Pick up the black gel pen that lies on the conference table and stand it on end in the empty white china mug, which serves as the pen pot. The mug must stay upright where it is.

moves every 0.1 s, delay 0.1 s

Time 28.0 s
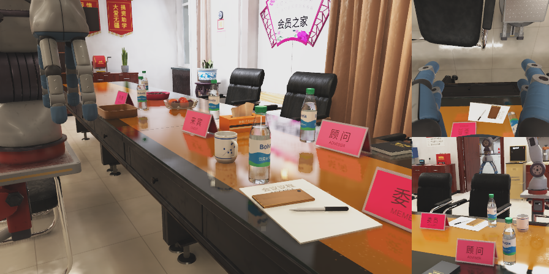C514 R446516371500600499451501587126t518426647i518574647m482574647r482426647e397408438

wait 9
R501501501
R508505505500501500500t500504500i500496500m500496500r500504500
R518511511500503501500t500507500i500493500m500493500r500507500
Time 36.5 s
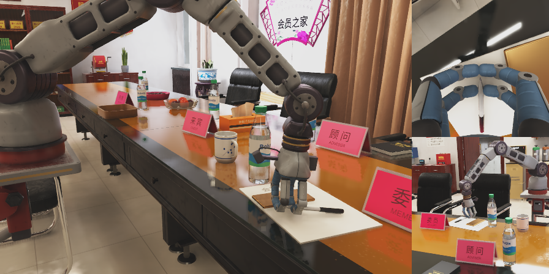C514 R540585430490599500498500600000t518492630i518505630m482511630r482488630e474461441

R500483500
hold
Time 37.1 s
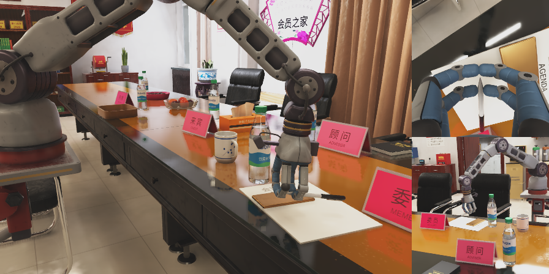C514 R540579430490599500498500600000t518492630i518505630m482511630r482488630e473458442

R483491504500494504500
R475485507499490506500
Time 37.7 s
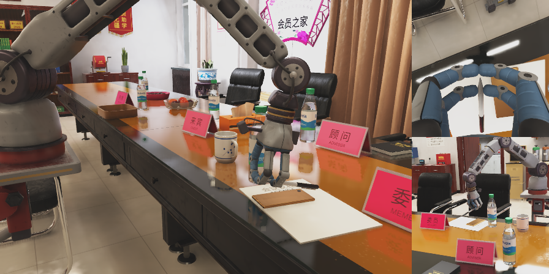C514 R524570434477597495477500597000t518492630i518505630m482511630r482488630e466447447

R469476517497485510500
R472477518497485510500
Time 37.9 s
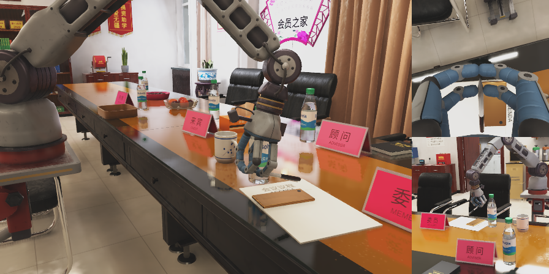C514 R517565437471595489466500594000t518492630i518505630m482511630r482488630e463442451

R474477520496484510500
R477478522495484510500
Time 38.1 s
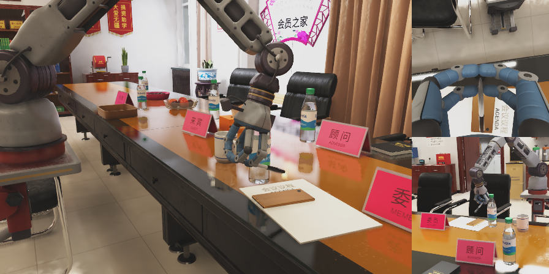C514 R511560441466593483456500590000t518492630i518505630m482511630r482488630e460439455

R480478523494485510500
R483479524494485509500
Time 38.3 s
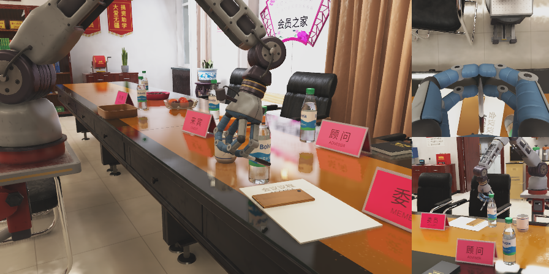C514 R506555445462589475446500584000t518492630i518505630m482511630r482488630e458436460

R484480526494485509500
R486480527493485509500
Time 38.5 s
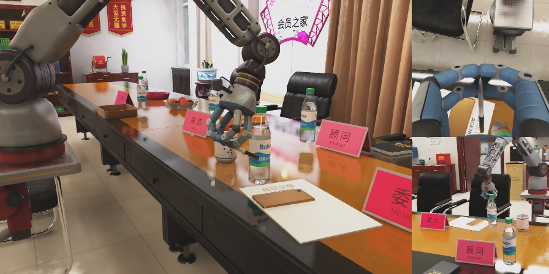C514 R503551450460586467437501578000t518492630i518505630m482511630r482488630e455435465

R489481528493485508500
R492482530493484507500
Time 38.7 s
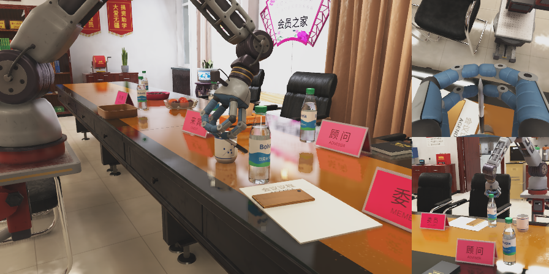C514 R500547456459581458429500570000t518492630i518505630m482511630r482488630e454434471

R494483531492484507500
R496484532491485507500t500502499i500497499
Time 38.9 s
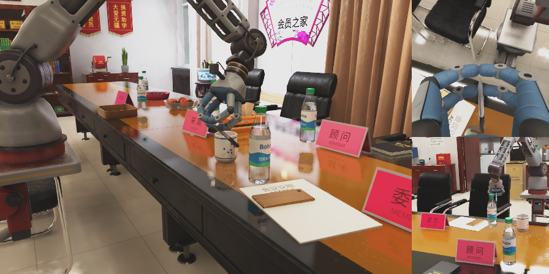C514 R498542463462576447419500559000t518492630i518505630m482511630r482488630e452433477

R498485533491485506500
R500486534491485505500
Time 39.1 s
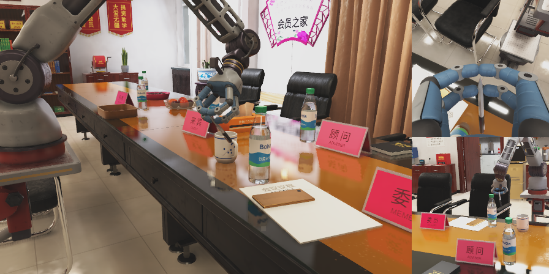C514 R497539468463571440415500552000t518492630i518505630m482511630r482488630e451434483

R502487535491485505500i500498499
R504489537491485505500
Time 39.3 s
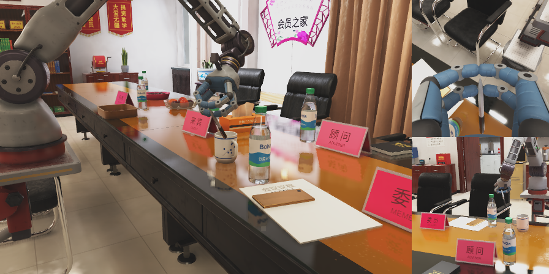C514 R498535477470565430408500540000t518492630i518505630m482511630r482488630e450435489

R506490539490485504500
R508491539490484503500t500501499
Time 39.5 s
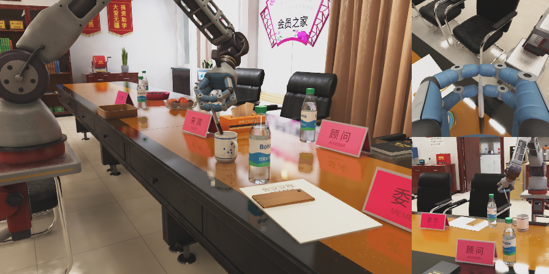C514 R498534483474560424405500532000t518492630i518505630m482511630r482488630e449438496

R510493540490484503500
R512495541490484502500
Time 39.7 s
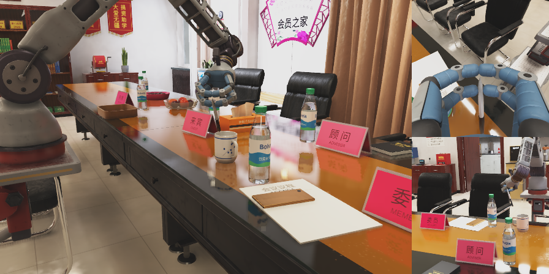C514 R501531493484552416402500518000t518492630i518505630m482511630r482488630e448441502

R514496543490485501500
R516497543489485501500
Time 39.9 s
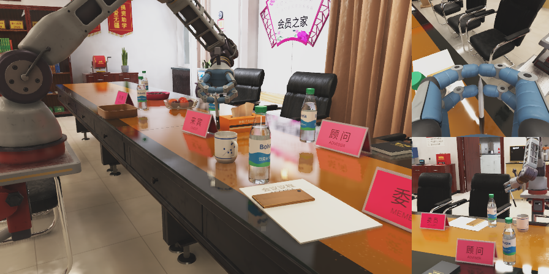C514 R503530500491548412400500510000t518492630i518505630m482511630r482488630e448445509

R517500544489485500500
R517502541491486500500
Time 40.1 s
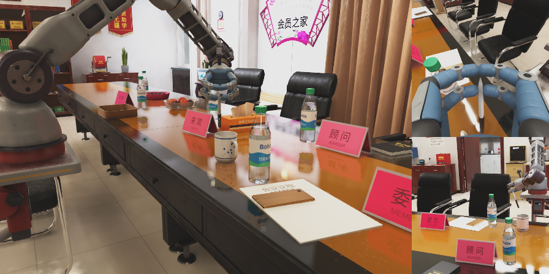C514 R507529509501540409400500499000t518492630i518505630m482511630r482488630e448451516

R515502536492487499500
R512502527494490499500
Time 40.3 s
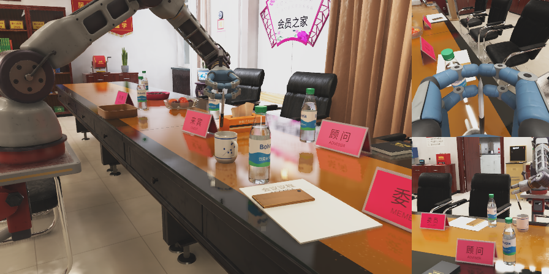C514 R510530518510535407401500490000t518492630i518505630m482511630r482488630e447457522

R509502520496493499500
R505501510
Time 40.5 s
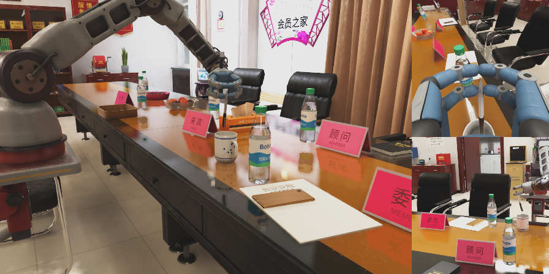C514 R513530524517530406402500482000t518492630i518505630m482511630r482488630e447460524

R502501504499499500500
hold
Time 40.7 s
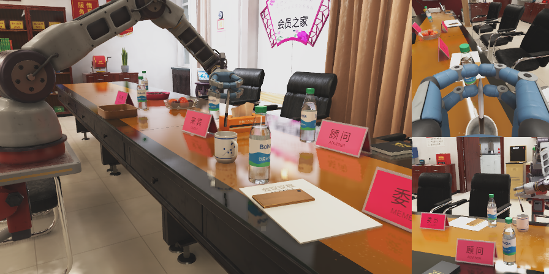C514 R513530525518530406402500481000t518492630i518505630m482511630r482488630e447461525

R500500499
Rt500502500
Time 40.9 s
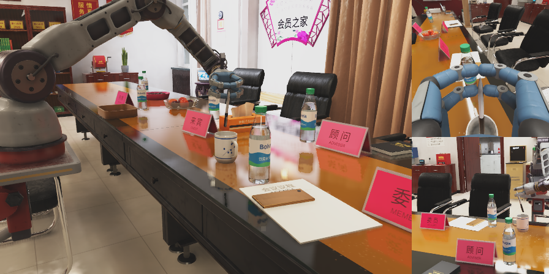C514 R513530525518529406402500481000t518492630i518505630m482511630r482488630e447461525

Rt500502500
Rt500502499
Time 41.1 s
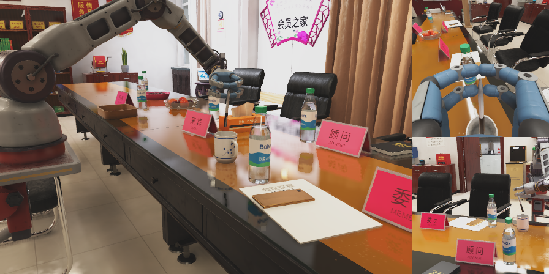C514 R513530525518529406402500481000t518492631i518505630m482511630r482488630e447461525

R500506500499500500500
R500515500497500500500
R501527501496500500500
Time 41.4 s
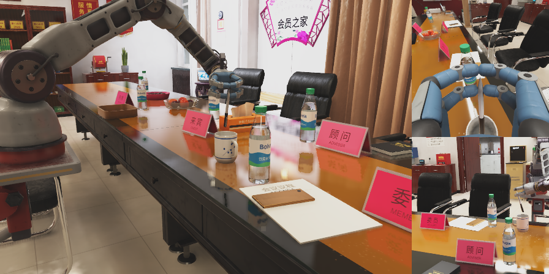C514 R513532525518529406402500481000t518492630i518505630m482511630r482488630e448463526

R500536502497500499500
R500541503
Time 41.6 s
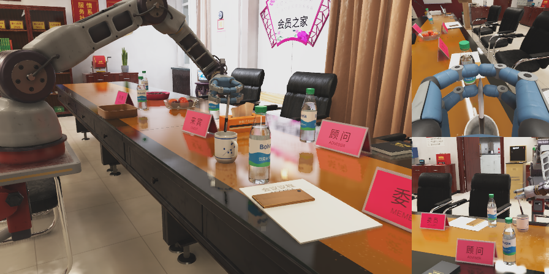C514 R513538525518526405402499481000t518492630i518505630m482511630r482488630e450469528

R499541503
R500537502
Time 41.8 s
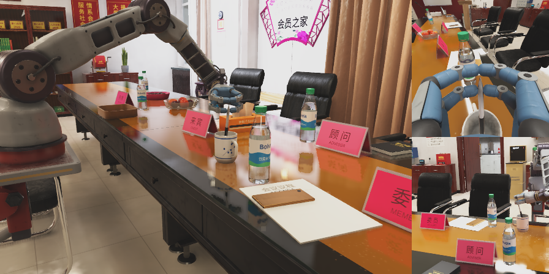C514 R513546525518525405402500481000t518492630i518505630m482511630r482488630e451475530

R500529501
R500520501t500501499
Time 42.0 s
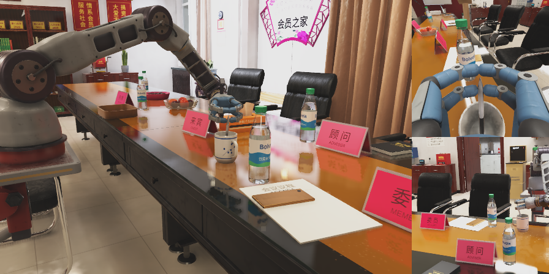C514 R513555526518525405402500481000t518492630i518505630m482511630r482488630e452480531

R500512501
R500507501
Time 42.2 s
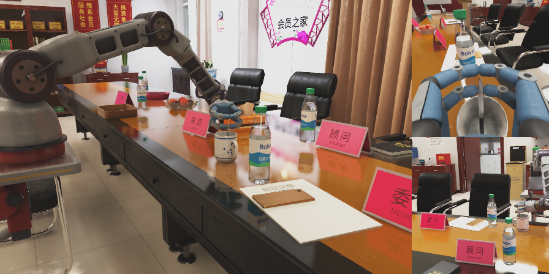C514 R513558526518525405402500481000t518492630i518505630m482511630r482488630e452482532

hold
hold
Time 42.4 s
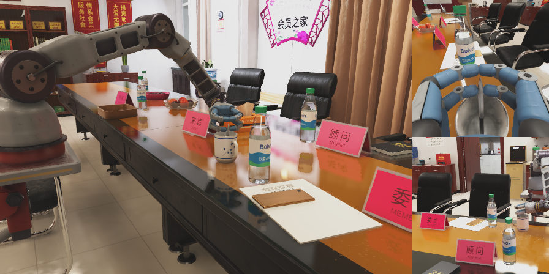C514 R513559526518525405402500481000t518492630i518505630m482511630r482488630e453482532

hold
Rr500503499
Rt500498499i500503499m500500499r500500499
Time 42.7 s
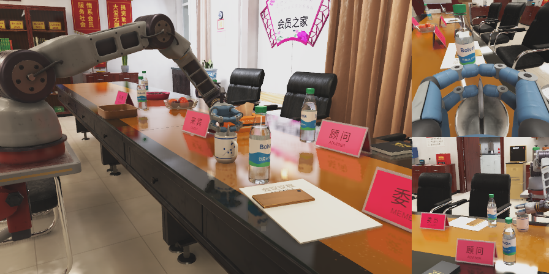C514 R513559526518525405402500481000t518492630i518505630m482511630r482488630e452482532

Rt500493500i500509500m500504500r500496500
Rt500490501i500513500m500506500r500494500
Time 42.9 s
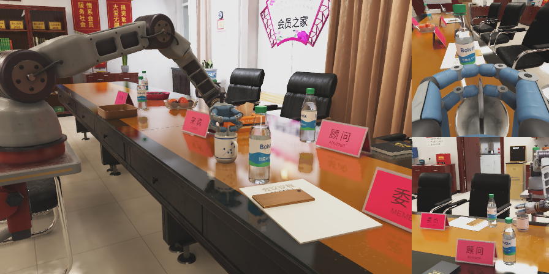C514 R513559526518525405402500481002t518490630i518507630m482512630r482487630e452482532

Rt500492501i500511501m500506501r500494501
hold
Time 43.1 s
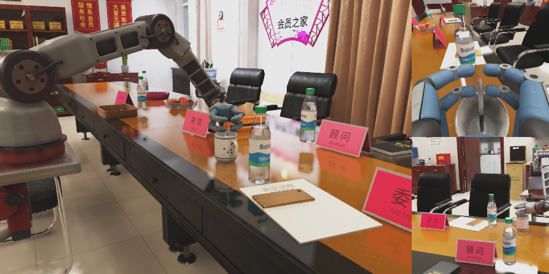C514 R513559526518525405402500481017t518483631i518515630m482516630r482484630e452482532

Rm500502500r500498500
hold
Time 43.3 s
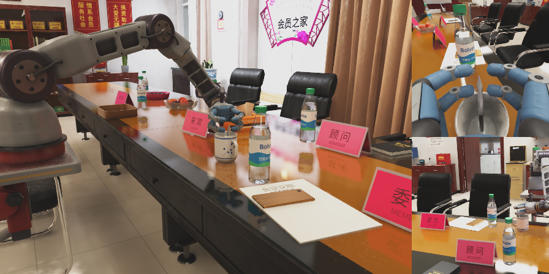C514 R513559526518525405402500481021t518482631i518518631m482518631r482482630e452482532

R500499500i500501500
R499494503t500496500i500504500m500504500r500496500
R499486506t500499500i500502500m500502500r500499500
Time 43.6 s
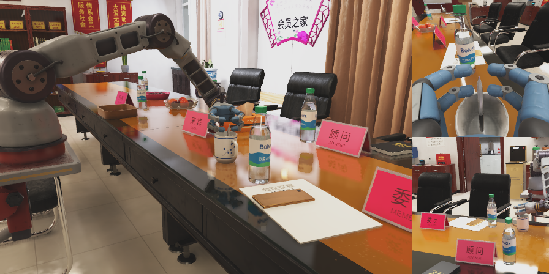C514 R513558526518525405402500481022t518481631i518519631m482519631r482481630e452482532

R498474511t500496500i500504500m500505500r500496500
R498465513t500499500i500501500m500501500r500499500
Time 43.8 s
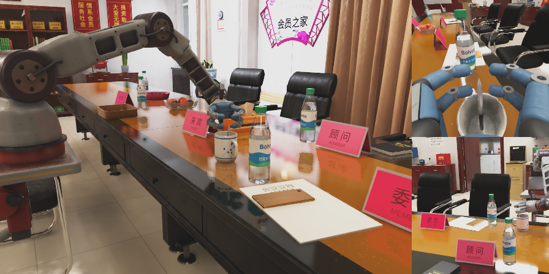C514 R513551529518525405402500481026t518479631i518521631m482521631r482479631e451479532

R497460514t500496500i500504500m500504500r500496500
R498461513t500493500i500507500m500506500r500493500
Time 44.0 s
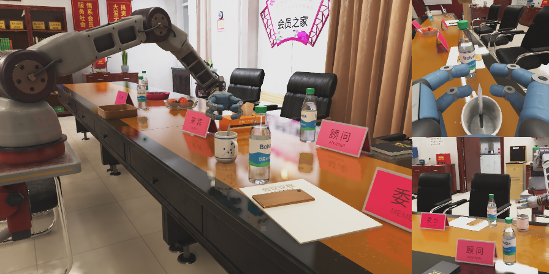C514 R512545531518525405402500481028t518478631i518522631m482522631r482478631e449475532

R498469510i500507500m500507500r500493500
R499479507
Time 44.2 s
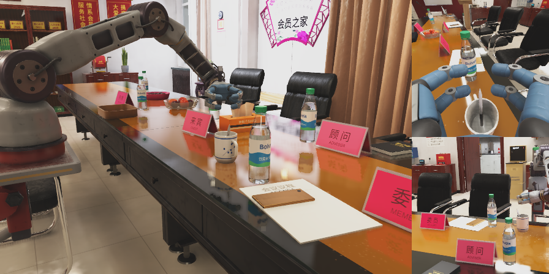C514 R512538534518525405402500481038t518473631i518527631m482526631r482474631e448472532

R500490504
hold
